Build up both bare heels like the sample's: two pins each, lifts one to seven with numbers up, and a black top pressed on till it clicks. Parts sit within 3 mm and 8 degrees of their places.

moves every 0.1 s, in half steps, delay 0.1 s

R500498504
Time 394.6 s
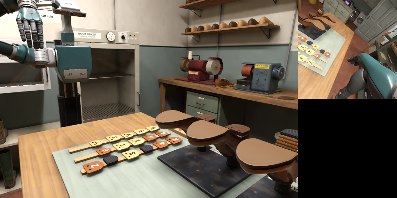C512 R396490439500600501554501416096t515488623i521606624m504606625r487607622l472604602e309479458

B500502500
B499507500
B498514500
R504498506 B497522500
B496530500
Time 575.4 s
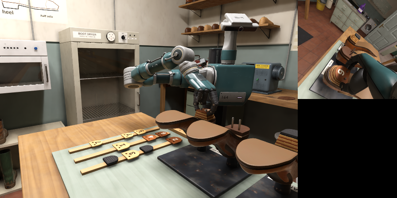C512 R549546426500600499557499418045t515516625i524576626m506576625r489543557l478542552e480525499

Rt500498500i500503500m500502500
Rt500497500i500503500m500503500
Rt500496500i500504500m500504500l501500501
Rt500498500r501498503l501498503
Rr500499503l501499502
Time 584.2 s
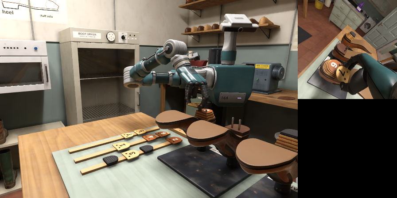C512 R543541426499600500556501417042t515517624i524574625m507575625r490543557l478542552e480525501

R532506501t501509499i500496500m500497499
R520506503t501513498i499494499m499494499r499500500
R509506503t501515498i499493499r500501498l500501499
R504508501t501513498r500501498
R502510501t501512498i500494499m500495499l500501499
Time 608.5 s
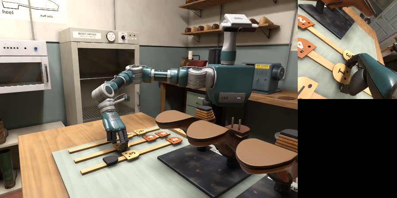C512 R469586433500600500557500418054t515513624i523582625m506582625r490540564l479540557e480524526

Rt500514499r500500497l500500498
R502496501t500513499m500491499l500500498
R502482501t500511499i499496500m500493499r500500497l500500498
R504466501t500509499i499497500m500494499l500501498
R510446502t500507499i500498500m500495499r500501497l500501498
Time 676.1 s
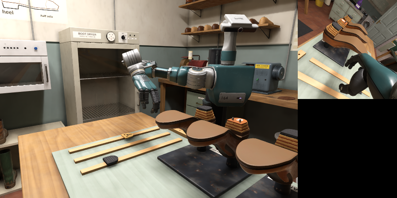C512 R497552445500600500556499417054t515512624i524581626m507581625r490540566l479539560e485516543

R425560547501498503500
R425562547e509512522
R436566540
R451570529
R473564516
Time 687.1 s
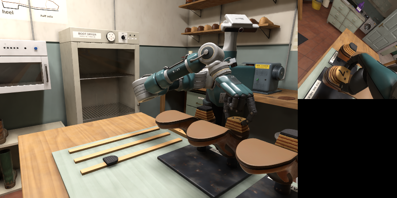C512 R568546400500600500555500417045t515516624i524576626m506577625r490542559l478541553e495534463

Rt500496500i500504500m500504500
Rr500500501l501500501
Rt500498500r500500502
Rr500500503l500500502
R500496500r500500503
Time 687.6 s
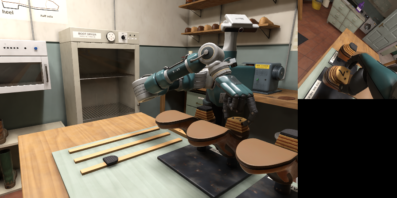C512 R568546400500600500555500417053t515513625i524580626m506581625r490542560l479541554e495534463

R494482498l500500502
R482466498r500500502
R454466504r500500502l500500502
R427478513r500500502
R408490524
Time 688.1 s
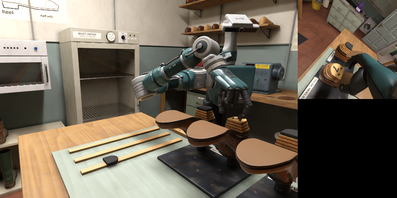C512 R563540399500600500556500417053t515513625i524580626m506581625r490542563l478541557e494532464

R400496527r500499501l500500501e454492583
R398500528r500499501
R400500529l501499501
R400500529r500499501
R398500528
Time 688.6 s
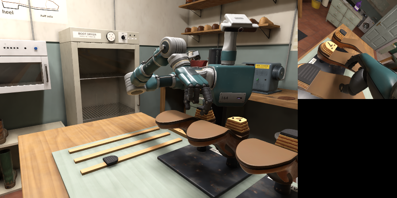C512 R534539407500600500556500417053t515513625i524580626m506581625r490541565l478540559e484530485

R398500528l500499501
R398500528
R400502529499498502500
R400502527
R398510522
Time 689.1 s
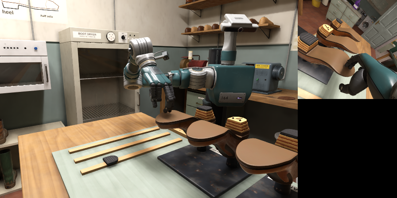C512 R506540414500600500556500417053t515513625i524580626m506581625r490540566l478539560e479527503

R399522514
R405540503
R413552493
R423564482
R432574475
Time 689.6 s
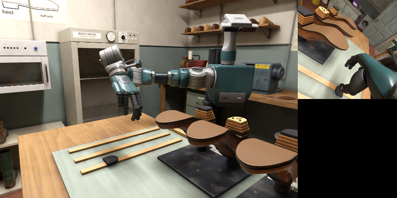C512 R480549415500600500556500417053t515513625i524580626m506581625r490540566l478539560e479526509

R439578469
R445580471
R457580478
R471576485
R488562493
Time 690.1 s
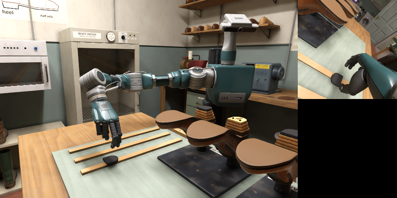C512 R465571408500600500557500418053t515513625i524580626m506581625r490540566l478539560e480531501

R498546499
R504524501
hold
hold
hold
R500516500500498500500e501498492
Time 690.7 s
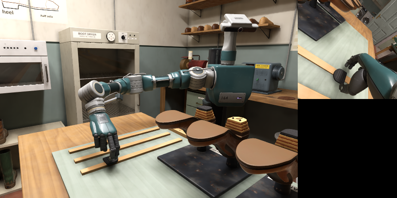C512 R464579407500600500557500418053t515513625i524580626m506581625r490540566l478539560e480534500

R500532500e502504490
R500530500
R501522503
hold
hold
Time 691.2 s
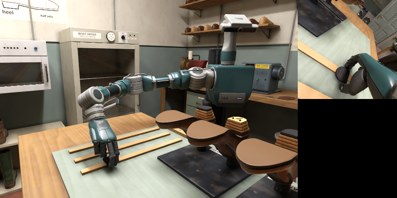C512 R464585407500600500557500418053t515513625i524580626m506581625r490540566l478539560e480534499

hold
Rt500505500i500495500m500495500
hold
Rt500505500i500495500m500495500
Rt500504500i500496500m500496500
Rm500498500
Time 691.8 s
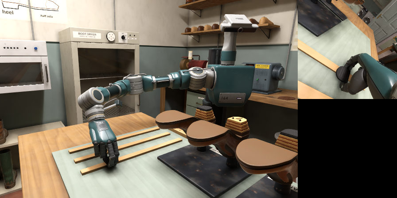C512 R464586407500600500557500418044t515517625i524576626m506576625r490540566l478539560e480534499

Rt501509499i500495499m500496499r500500498l501501498
Rt501514497i499493498m500495498r500500497
Rt501514497m500494498r500500497l501501497
Rt501514498i499492499m500493499r500500497
Rt501514498m500493499r500500497l500500498
R504490501r500500497l500500498
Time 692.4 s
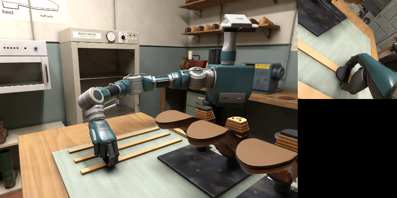C512 R464586407500600500557500418039t515519624i524574625m506574625r490540563l479540557e480534499

R504474501t501513498i499493499m500494499r500500497l500500498
R507454505t500509498i500495499m500496499r500500497l500501498
R512436509t500507499i500496499m500497499l500501498
R524422515t500505499i500497499m500498499r500501499
R542416524r500502500
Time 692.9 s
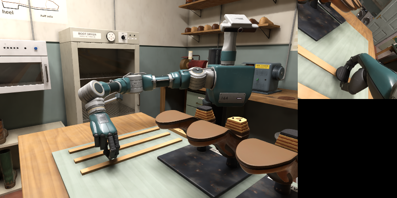C512 R465577407500600500557500418040t515519624i524573625m507574625r490540559l478541553e480533500

R556414533t501507499l500500501
R560412535t501511499i499495500m499495499l501500500
R562414534t502515497i499493499m499494498r499501499l500500499
R568416529i499492499m500493498r499501498
R577424522t501512498i499493499m500494499
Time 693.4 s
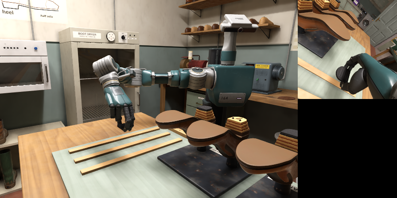C512 R478555415499600500557500418040t515519624i524574626m506574625r490542558l479541553e479526509

R587434513t500510498m500495499r500501498l500501499
R596452499i500494499
R603468487t500509499m500496499
R606484477501502498500t501509499i500495499
R606492473t501508499
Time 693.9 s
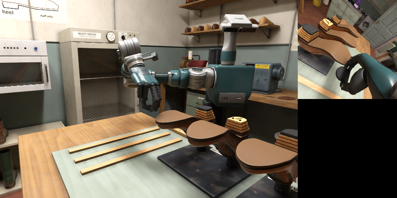C512 R501540416499600500557500418040t515519624i524573626m506574625r490543556l478542551e479527507

R607496471i499496499e507508441
R607498469m500497499e513510437
R607498469r500500501
R605500469t501510499m500496499
R600498471t501511498i500494499m500495499
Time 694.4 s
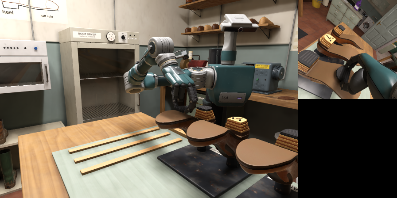C512 R529539408500600500556500417040t515519624i524573625m506574625r490543556l478542551e482530489

R593498475t501512498r500500499
R578498480
R559498484t501511498
R538500490t501510499
R518498498
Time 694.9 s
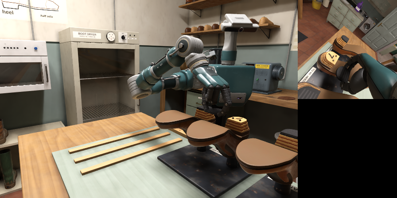C512 R551539400500600500556500417040t515519624i524573625m507574625r490543556l478542551e490532472

R506498502
Rt501509499i499495500m499496499
Rt501508499i499496500m499497499
R510500502t501506499i499497500r500500501l501499501
R523500502t500505499m500498499r500499502
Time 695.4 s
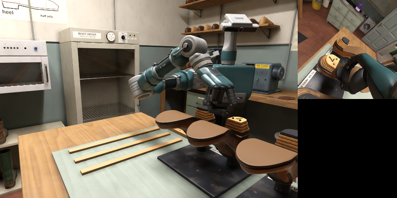C512 R553539400500600500556500417040t515519625i524574626m506574625r490543556l478542551e491532470

R540502502t500504499i500497499m500499500r500499503l501499502
R553504500r500499503l500499503e516498474
R558504500t500509499i500496499m500497500l500499502e519498471
R549504501t501513498i499494499m500495499r500500499l501500500e518500475
R535504502t501515497i499493499m500493498r500501498l500501498e513500483
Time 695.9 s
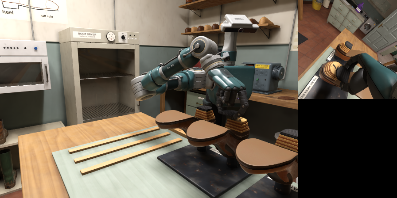C512 R563540400500600500556500417041t515518624i524573625m506574625r490542560l478540554e494532464

R521504501t501514498r500501497
R512504502t501512498m500494498l500501498
R506508502t501511498i500494499r500501498
R503510503t501510498m500496499
R501512503i500495499
